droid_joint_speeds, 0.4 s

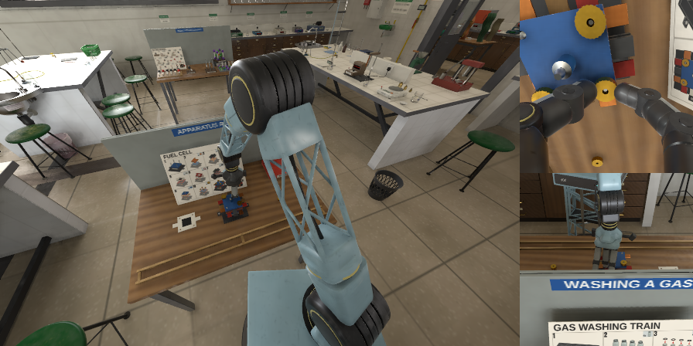R joints -33 34 -4 110 4 35 21, 597 312 893, 0 0 -100, 100 9 0, 17, tips 0 -22 175, 30 120 161, 0 18 176, -30 120 161. Torso joints 492. Camera 20 201 1644, 69 -2 -73, -3 -100 0

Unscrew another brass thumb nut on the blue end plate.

[0.28, 0.00, 0.36, 0.00, -0.38, 0.00, -1.10, 1.00, 0.000, -0.021, 0.015, 0.000, -0.025, 0.016, 0.000, 0.028, 0.024, 0.000, -0.025, 0.016, -0.001]
